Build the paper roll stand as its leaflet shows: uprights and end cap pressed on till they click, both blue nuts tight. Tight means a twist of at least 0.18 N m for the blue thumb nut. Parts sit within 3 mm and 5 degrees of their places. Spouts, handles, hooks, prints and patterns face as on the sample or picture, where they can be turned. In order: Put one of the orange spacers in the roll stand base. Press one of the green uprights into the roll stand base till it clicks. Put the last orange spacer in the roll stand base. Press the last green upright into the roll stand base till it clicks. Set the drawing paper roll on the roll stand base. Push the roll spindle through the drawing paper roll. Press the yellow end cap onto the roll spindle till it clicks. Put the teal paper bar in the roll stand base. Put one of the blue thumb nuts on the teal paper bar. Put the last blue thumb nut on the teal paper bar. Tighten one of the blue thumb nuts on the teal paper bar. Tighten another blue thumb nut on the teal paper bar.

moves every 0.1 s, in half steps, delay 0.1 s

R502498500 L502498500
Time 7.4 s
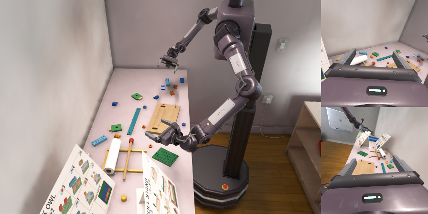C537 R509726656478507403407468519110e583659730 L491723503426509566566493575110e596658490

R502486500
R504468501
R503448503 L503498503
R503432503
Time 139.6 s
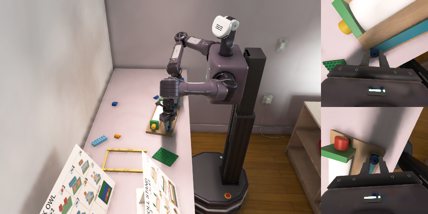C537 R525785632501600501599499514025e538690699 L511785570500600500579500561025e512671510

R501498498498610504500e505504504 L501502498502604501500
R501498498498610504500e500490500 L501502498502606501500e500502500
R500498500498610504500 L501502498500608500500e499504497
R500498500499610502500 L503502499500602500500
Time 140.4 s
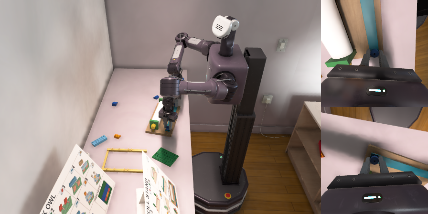C537 R526785632500600500511500401025e539692700 L510785570500600500589500455025e512670511

R497498501 L505502498499508502500
R497498501501506503500
hold
hold
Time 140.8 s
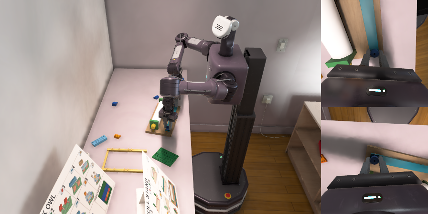C537 R526785632500600500508500400025e539692700 L510785570500600500589500455025e512670511

R497498501500500500511
R497498501500492500500
R497498501501466503500
R500498500499438502500
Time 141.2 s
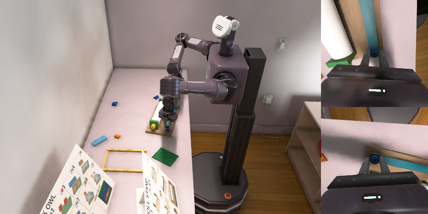C537 R525785632500600500513500401035e539692700 L510785570500600500589500454025e512670512

R504500497500426500500
R504500497502424501479e491490491
R501498498502426501500
R503498499500430500500
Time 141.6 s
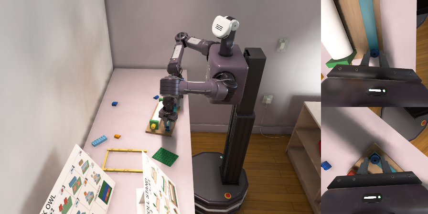C537 R525786632499600500563501422036e539691699 L510785570500600500589500454025e512670511

R503500499500456500500
hold
R501498498
hold
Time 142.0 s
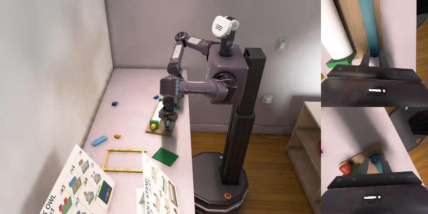C537 R525786632499600500581500442036e539690699 L511785570499600500588501453025e512670511

hold
hold
hold
R500498500500528500500
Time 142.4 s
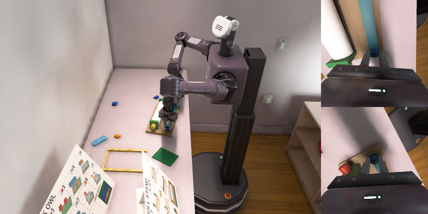C537 R525786632500600500581500442025e539690699 L510785570499600500588501453025e512670511

R500498500500550500500
R500498500500542500500
hold
hold
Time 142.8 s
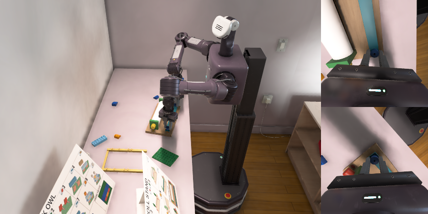C537 R526786632500600500567500426025e539691699 L510785570499600500588501453025e512670511

R498498499502498501500 L506502496500498500500
R498498499502490501517e494492499 L506502496501494498517
R500498500502490501500
hold
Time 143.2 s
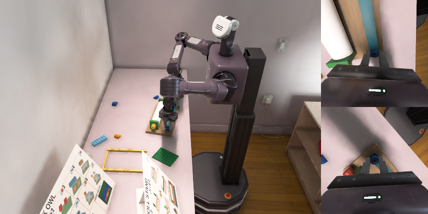C537 R525786632500600500569500427025e539690699 L511785570500600500589501455025e512670511

L504502497500498500500
hold
R503500499500498500500
R503496499500500500500 L502494501
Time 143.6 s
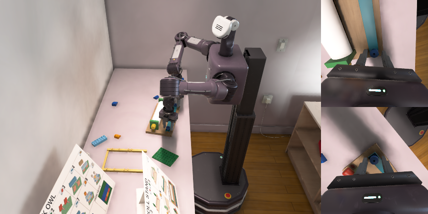C537 R525786632500600500570500429042e538690699 L511786570500600500589501455042e512670511

R502478501500508500500 L502476501500504500500
R501454503499516502538e506468507 L502456496500508500538
R503432512500512500500 L501432483
R505418527500504500500e533426520 L501418470
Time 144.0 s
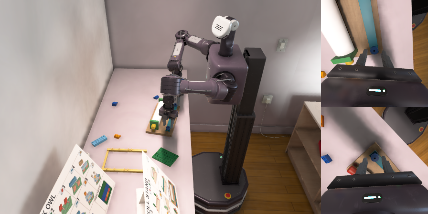C537 R525779633499600500565500424042e539687700 L511779569500600500588500452042e513667510

R505422546e557428533 L500422449
R505436560e575454542 L498436437
R507454552e564474532 L500454447
R504470535e539488516 L500470462
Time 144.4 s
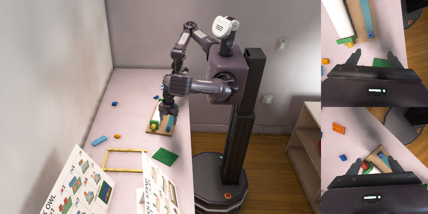C537 R526762645499600499564500423080e555673709 L511762557499600501588501452080e525656494

R500484518 L499486479
R499496506 L499496493
hold
hold
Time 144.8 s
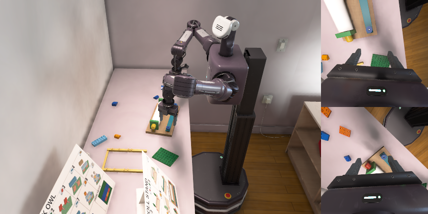C537 R526761647499600500564500423080e558673710 L510761555500600500588500452080e527656491

R503498499
hold
hold
hold
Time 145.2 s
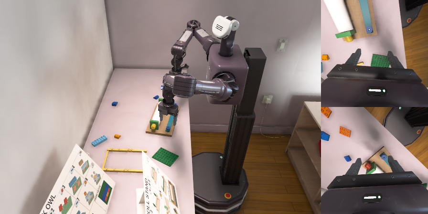C537 R526761647499600500564500423080e558673710 L510761555500600500588500452080e527656491

hold
hold
hold
hold
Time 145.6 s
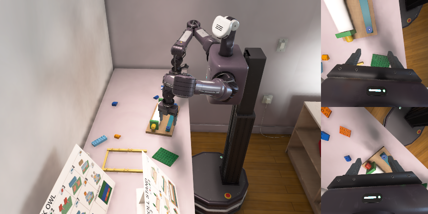C537 R526761647499600500564500423080e558673710 L510761555500600500588500452080e527656491

hold
hold
hold
hold
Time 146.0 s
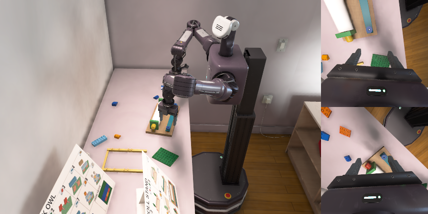C537 R526761647499600500564500423080e558673710 L510761555500600500588500452080e527656491

done
